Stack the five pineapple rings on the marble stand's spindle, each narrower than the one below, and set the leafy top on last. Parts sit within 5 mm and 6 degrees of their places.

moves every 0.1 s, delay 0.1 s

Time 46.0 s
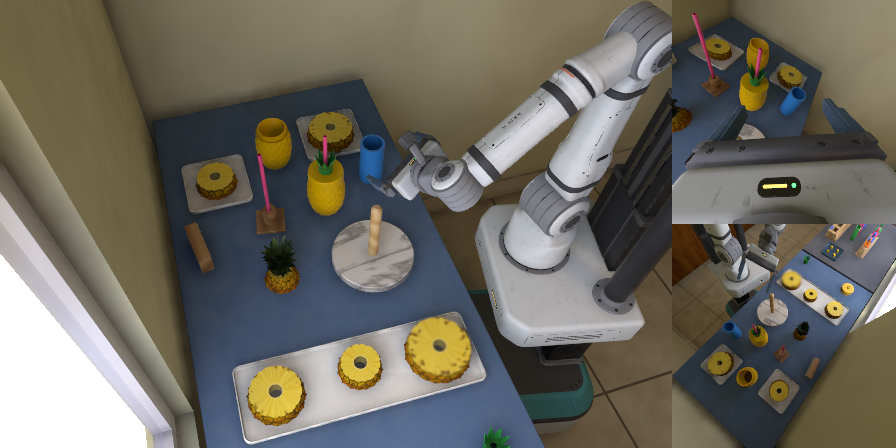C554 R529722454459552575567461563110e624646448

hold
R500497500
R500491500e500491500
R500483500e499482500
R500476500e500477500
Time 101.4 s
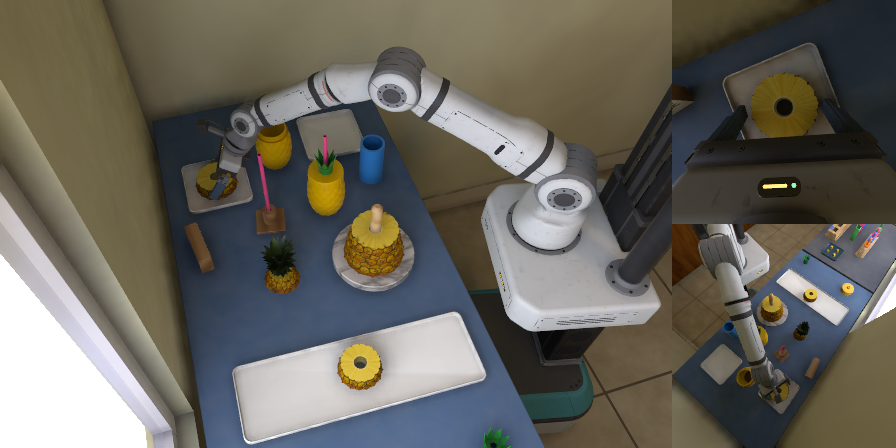C554 R425783492453588500501501600110e530684470

hold
R499500500
R500499500501500500480
R500500500
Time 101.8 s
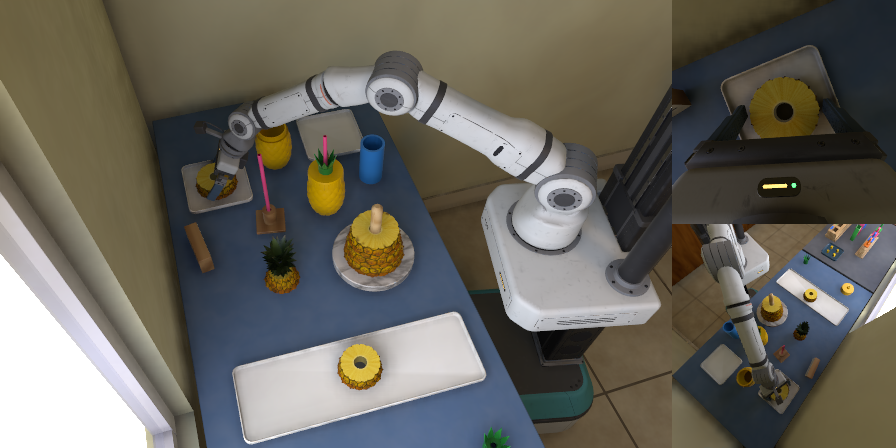C554 R424784492453588500501500600110e529687470

R500499500500500500500
hold
hold
hold
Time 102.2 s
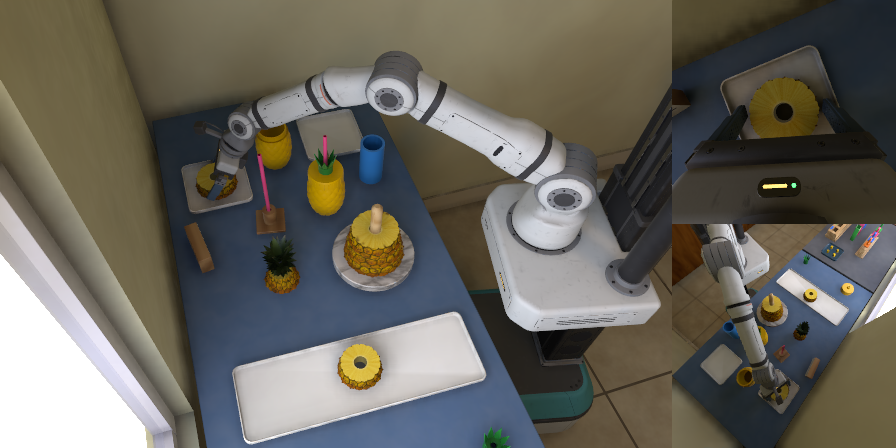C554 R424784492453588500501500600105e529687470

hold
hold
R500497500
R501487500500498500500
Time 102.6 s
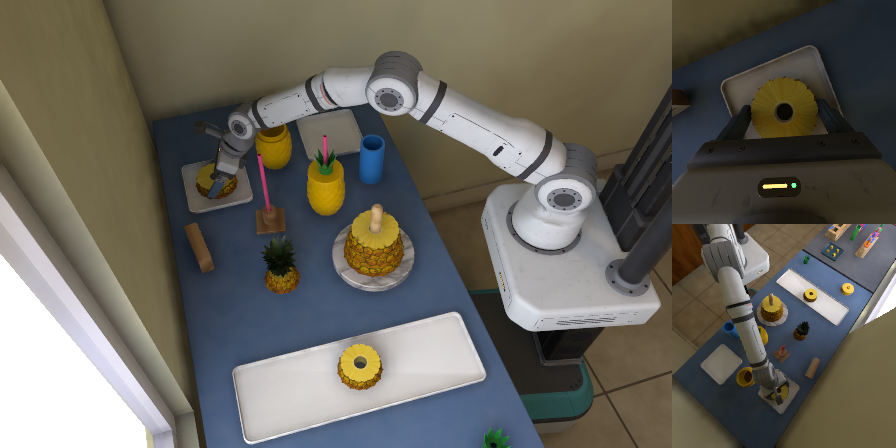C554 R424784492453588500501500600094e529687470

R503472500500496500494
R510458501500493500500
R517451501500491500500
R523448501500489500500
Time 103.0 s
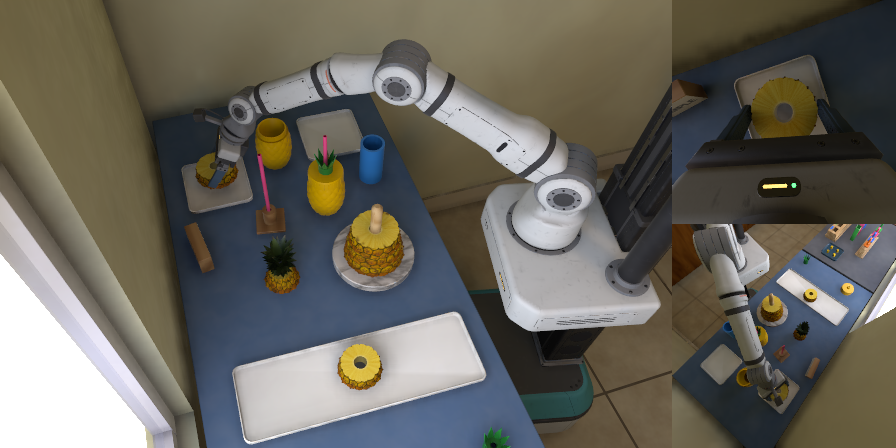C554 R426772492453588497493500600093e532680470

R527449500500489500500
R530452498500489500506
R532454496500488500500
R535456494500488500500
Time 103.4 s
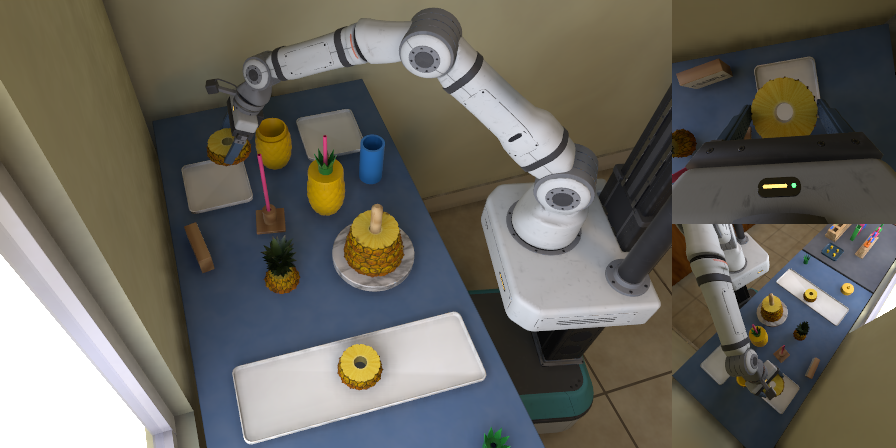C554 R438751492454588490477500597092e543664470

R538458491500488500500
R540460488500489499500
R542463486500489499500
R543467483500489499500
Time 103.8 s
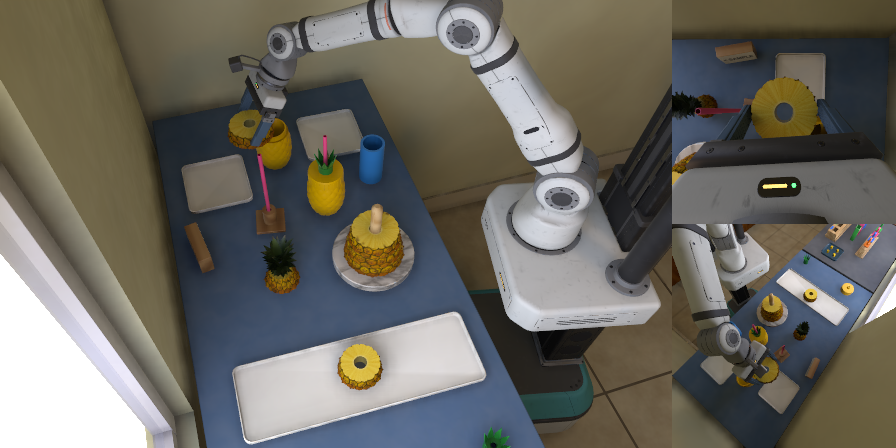C554 R454734487456588482461500592093e558649467

R545470481500488500500
R546474477500488500500
R547479475499489499500
R548484471499489499500
